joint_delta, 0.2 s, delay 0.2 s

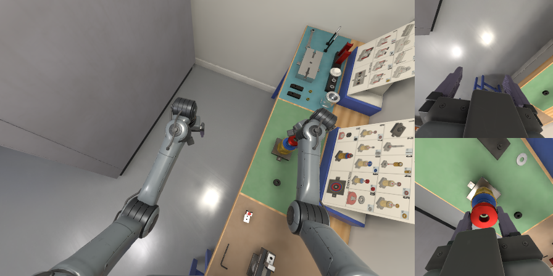R joints 20 8 11 75 30 -97 21, 516 -412 156, 0 0 -100, -90 -43 0, 57. L joints 19 -5 -21 86 8 -106 14, 513 83 217, 0 0 -100, 0 -100 0, 94. Torso joints 681. Base. Camera 216 1 928, 36 1 -93, 2 -100 0

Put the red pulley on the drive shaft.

R503485519463493543494490 B500500500
